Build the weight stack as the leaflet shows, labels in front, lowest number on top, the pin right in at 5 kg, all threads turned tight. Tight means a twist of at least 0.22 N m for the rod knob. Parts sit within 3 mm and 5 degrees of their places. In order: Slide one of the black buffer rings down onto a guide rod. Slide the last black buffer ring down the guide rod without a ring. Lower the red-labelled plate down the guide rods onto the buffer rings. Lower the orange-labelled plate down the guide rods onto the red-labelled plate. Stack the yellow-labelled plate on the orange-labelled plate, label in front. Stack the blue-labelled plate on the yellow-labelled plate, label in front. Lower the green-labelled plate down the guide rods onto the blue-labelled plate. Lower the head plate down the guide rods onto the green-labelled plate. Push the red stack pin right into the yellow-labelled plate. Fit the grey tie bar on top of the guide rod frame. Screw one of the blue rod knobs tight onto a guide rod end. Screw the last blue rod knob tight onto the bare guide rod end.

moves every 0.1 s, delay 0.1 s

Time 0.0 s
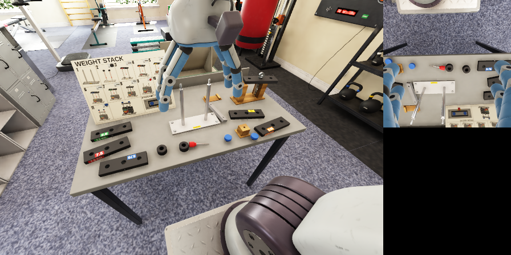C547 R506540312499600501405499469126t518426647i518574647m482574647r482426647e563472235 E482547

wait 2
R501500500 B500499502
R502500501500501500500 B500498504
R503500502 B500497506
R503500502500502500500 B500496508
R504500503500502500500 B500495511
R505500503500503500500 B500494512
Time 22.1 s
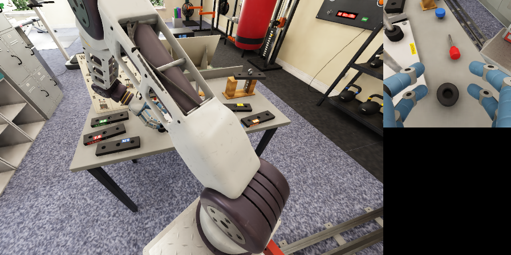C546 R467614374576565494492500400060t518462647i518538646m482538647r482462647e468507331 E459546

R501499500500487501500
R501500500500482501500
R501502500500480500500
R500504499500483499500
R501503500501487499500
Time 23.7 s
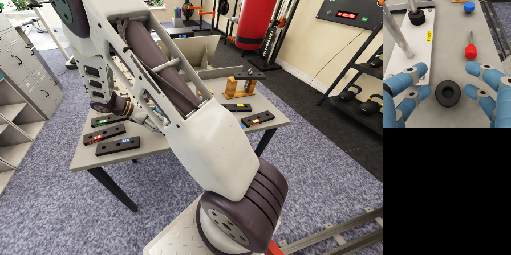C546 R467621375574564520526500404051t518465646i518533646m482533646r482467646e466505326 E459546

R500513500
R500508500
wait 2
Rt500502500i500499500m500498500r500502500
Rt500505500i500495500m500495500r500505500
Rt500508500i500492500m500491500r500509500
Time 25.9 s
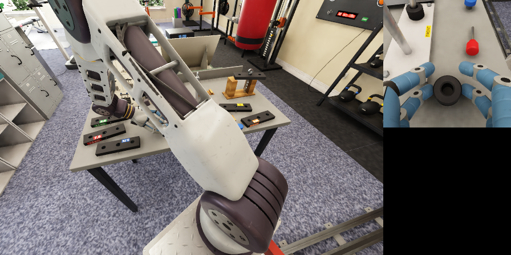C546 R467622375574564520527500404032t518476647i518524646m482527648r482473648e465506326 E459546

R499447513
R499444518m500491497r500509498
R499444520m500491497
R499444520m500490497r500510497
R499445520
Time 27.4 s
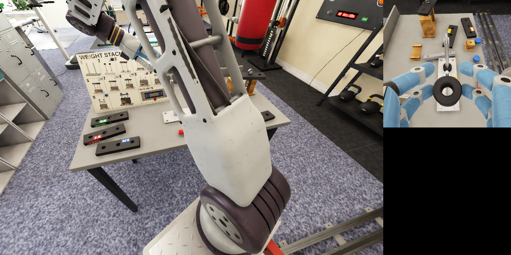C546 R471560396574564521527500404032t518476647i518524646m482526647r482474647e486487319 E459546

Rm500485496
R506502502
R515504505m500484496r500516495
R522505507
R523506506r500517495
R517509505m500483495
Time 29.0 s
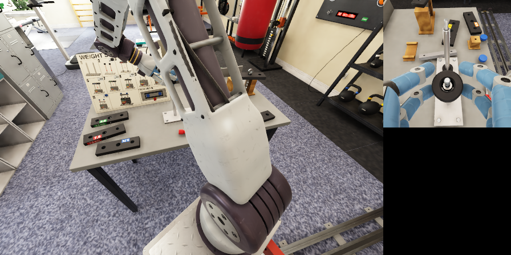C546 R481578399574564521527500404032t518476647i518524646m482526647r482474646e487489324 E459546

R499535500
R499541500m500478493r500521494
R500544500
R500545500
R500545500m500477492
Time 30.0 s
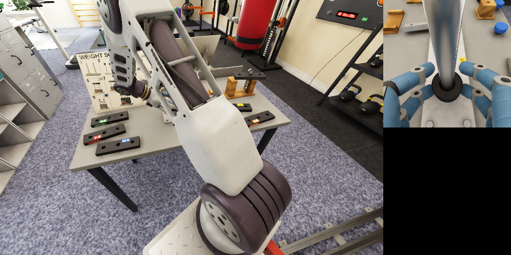C546 R481617399574564520526500404032t518476647i518524646m482526647r482474647e475506337 E459546

R499512500r500524492
R500508500m500476491
Rm500475491
R500500500
Rr500525491
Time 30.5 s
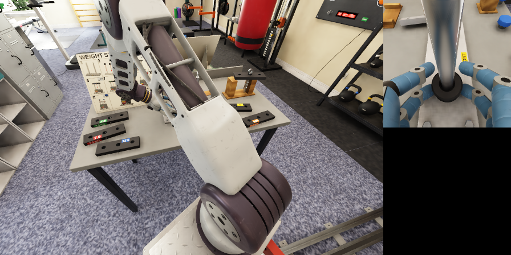C546 R481621399574564521527500404032t518476647i518524646m482526647r482474647e474509339 E459546

hold
R500501500
R500503500m500474490r500526490
R499504500
hold
Rr500526490
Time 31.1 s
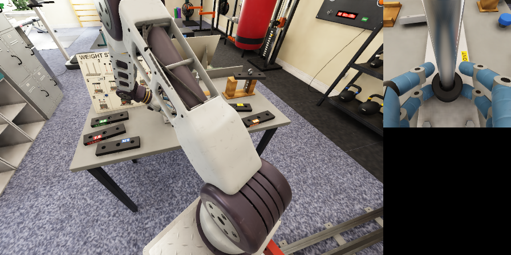C546 R481622399574564521526500404032t518476647i518524646m482526647r482474647e474510340 E459546

R500500500r500527490
Rt500499500i500501500r500526490
Rt500496500i500504500m500477490r500523491
Rt500492500i500508500m500481491r500519492
Rt500490500i500510500m500486493r500514493
Rm500488494r500512494
Rm500490495r500510495
Rm500491496r500509496
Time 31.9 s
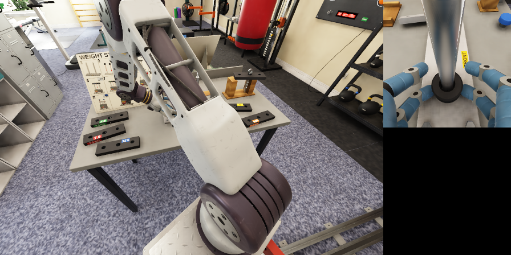C546 R481622399574564521526500404051t518466647i518533646m482526645r482474645e474510340 E459546

Rm500493497r500507497
Rm500494498r500506498
Rm500496499r500504499
Rm500498500r500502499
Rm500499501r500501500
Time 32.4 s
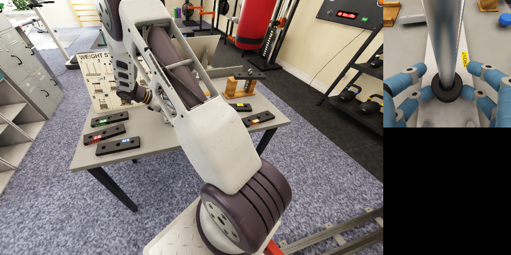C546 R481622399574564521526500404054t518465647i518535646m482527644r482473644e474510340 E459546

Rm500501501r500499500
Rm500502501r500498501
Rm500503501r500496501
Rm500505501r500494502
R499500499m500506501r500494501
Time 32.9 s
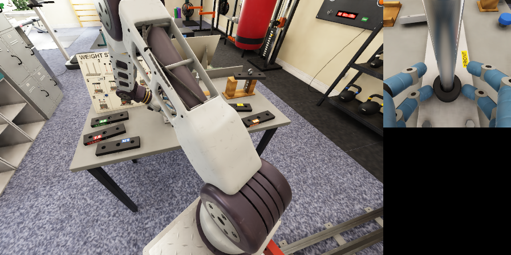C546 R481622399574564521527500404054t518465647i518535646m482530646r482470645e474510340 E459546

R489496497
R476491494
R462486490m500502500
R454484487t500499500i500502500m500502500r500498500
R450486484498500505500t500495500i500505500m500505500r500495500
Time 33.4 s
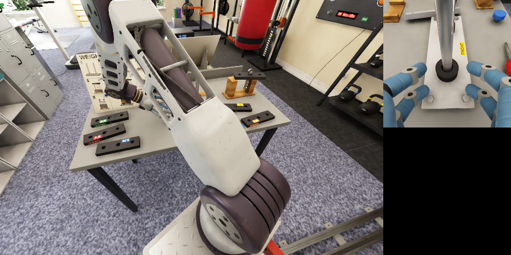C546 R469618396574564521527501404054t518465647i518535646m482535646r482465646e470510337 E459546

R449490481497500511500t500492500i500508500m500508500r500492500
R449493479496501517500t500490500i500510500m500510500r500490500
R449496477495501520500
R450497477495502521500
R449498477495502522500
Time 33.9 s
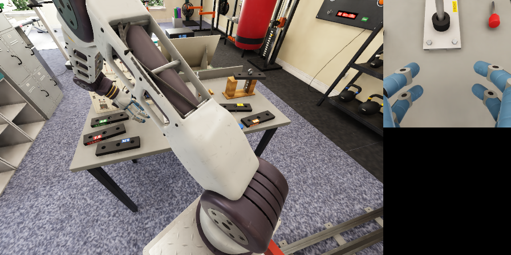C546 R442614385556581516526501403075t518454647i518545646m482545647r482455646e465507328 E459546

R449498477495502522500
R449497477494501522500
R450498477494501522500
R451499477494502522500
R455504479495502520500
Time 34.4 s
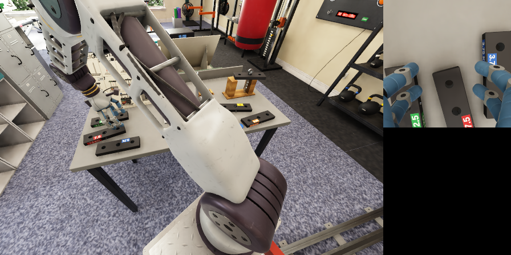C546 R414613372522597506523501403076t518454647i518546646m482546646r482454646e465502322 E459546

R462509483496501518500
R475515489497501512500
R487519494498501506500
R496515498499500503500
hold
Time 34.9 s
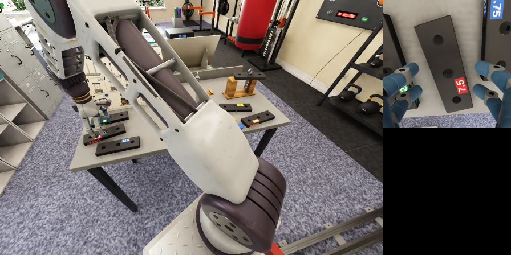C546 R399620365501600500521500402076t518454647i518546646m482546646r482454646e463503320 E459546

hold
R500501500
hold
hold
R499508499500501500500
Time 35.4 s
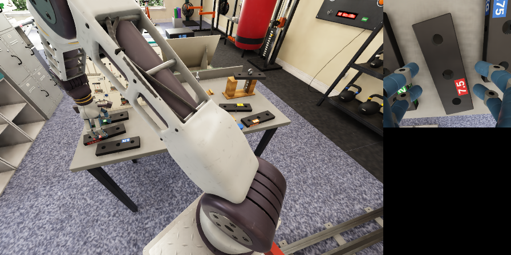C546 R399621365500600500522500402076t518454647i518546646m482546646r482454646e463504321 E459546

R497515498
R498519498
R499516499
R500510500
hold
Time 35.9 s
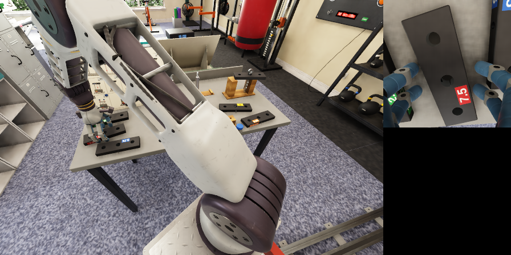C546 R399628365500600500521500402076t518454647i518546646m482546646r482454646e460507322 E459546

hold
Rt500502500i500498500m500498500r500502500
Rt500505500i500494500m500495500r500506500
Rt500505500
Rt500505500i500495500m500495500r500505500
Rt500500501i500495500m500495500r500505500
Rt500499500i500495500m500499500r500505500
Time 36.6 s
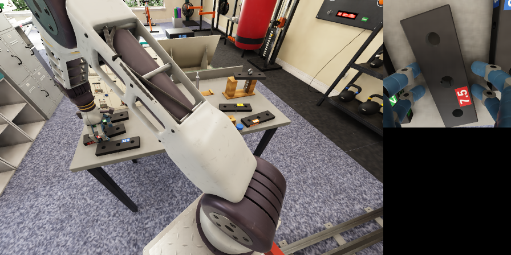C546 R399628365500600500521500402067t518458647i518541646m482542647r482459646e460507322 E459546

Ri500495501r500505501
Ri500495500r500505500
Ri500495500r500505500
Ri500495500r500505500
Ri500495500r500505500
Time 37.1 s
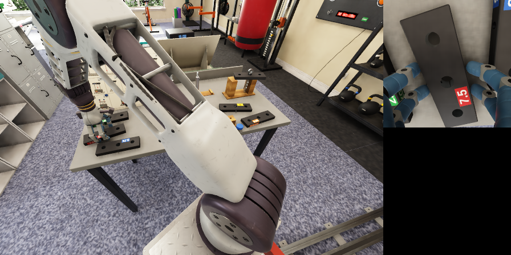C546 R399628365500600500521500402061t518457647i518534646m482542647r482466646e460507322 E459546

Ri500495500r500499500
Rt500504500i500496499m500495500r500504499
Rt500508499i500491498m500489499r500510498
Rt500511499i500486497m500485498r500515497
Ri500486497
Rt500509499
hold
R500500500499501500500
hold
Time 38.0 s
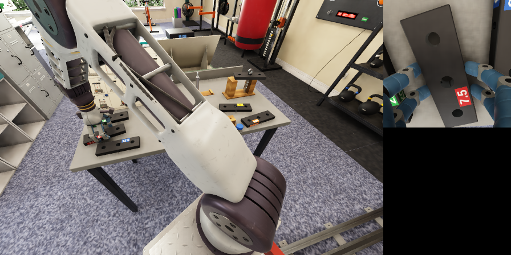C546 R399628365500600500521500402056t518459646i518531646m482540646r482469646e460507322 E459546

hold
Rt500512498i500482495m500481497r500518495
R500498500t500523495i500468488m500466491r500532489
R500488500t500533491i500456479m500453483r500543480
R500475500r500544480
R499463501i500456479
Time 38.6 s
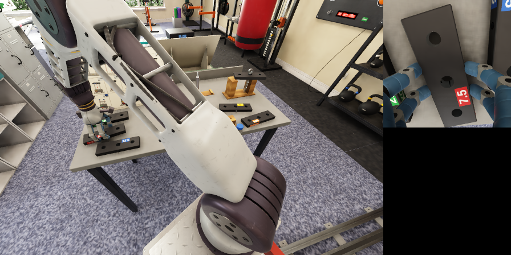C546 R399626365500600499520499402053t518460646i518530646m482539646r482469646e461507322 E459546

R500455501
R508457501501501500500
R518460501501502500500
R532465501500502500500
R542465502
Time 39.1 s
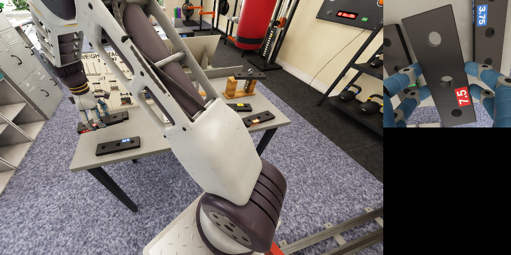C546 R404607365500600500518500402053t518461646i518530646m482539646r482470646e468497318 E459546

R548467502500502500500
R549469502
R550470503499502500500
R550470504499502500500
R550471506500502499500
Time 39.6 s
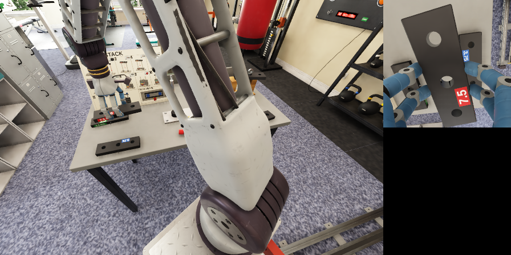C546 R429593367499600500515500401053t518461646i518530646m482539646r482470646e487483312 E459546

R550470509500502499500
R549470513500502499500
R547470516500502500500
R546470519500502500500
R545470522500502500500
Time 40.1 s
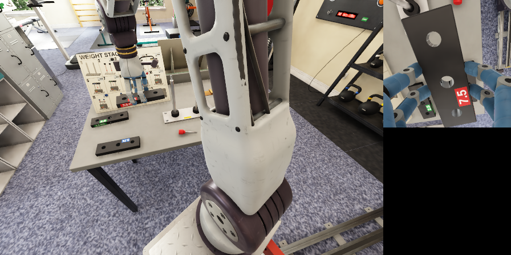C546 R454579373500600500512500401053t518461646i518530646m482539646r482470646e504475305 E459546

R543470526500502499500
R541470528500502499500
R540471531
R539471532500502500500
R539473534500502500500
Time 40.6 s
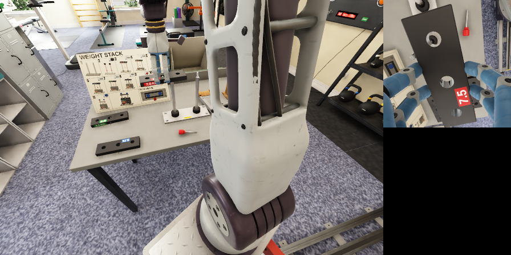C546 R477565387500600500509500400053t518461646i518530646m482539646r482470646e514473305 E459546

R538474533500502500500
R535480530500502499500
R529487525501502499500
R518501516
R509512507501501500500
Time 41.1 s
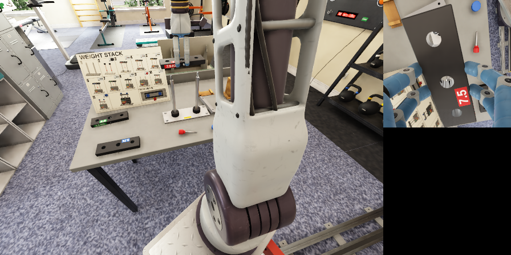C546 R494557402500600500505500400053t518461646i518530646m482539646r482469646e518475312 E459546

R502519501500501500500
R501518500
R500510500
hold
hold
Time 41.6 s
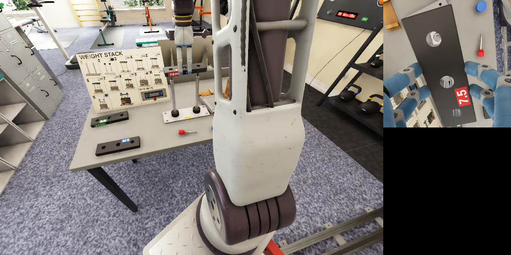C546 R496566403500600500504500400053t518461646i518530646m482539646r482470646e518476316 E459546

hold
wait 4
R499501501501500501500
R498506502502501501500
R498509501
R499508500
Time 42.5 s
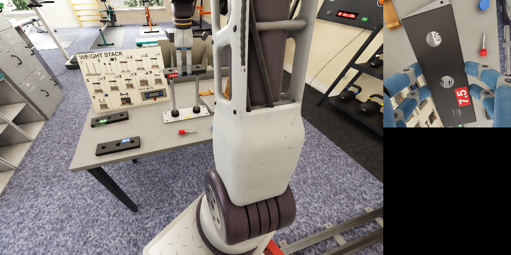C546 R495569404499600501503501400053t518461646i518530646m482539646r482470646e518476316 E459546

R500507500
R500506500
R500503499
hold
hold
